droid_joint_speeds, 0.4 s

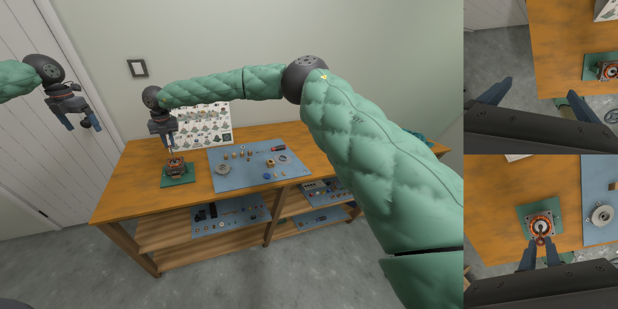R joints 104 -6 -103 80 -74 78 -116, 701 339 1053, 0 0 -100, 32 -95 0, 18. L joints 130 82 -121 102 97 -97 19, 657 652 1148, 0 0 -100, 0 -100 0, 110. Torso joints 690. Camera 149 16 1461, 78 5 -63, 7 -100 1

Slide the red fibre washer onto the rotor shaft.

[-0.04, -0.01, -0.03, 0.00, -0.03, -0.03, 0.01, 0.84, 0.00, 0.00, 0.00, 0.00, 0.00, 0.00, 0.00, 0.00, 0.000]
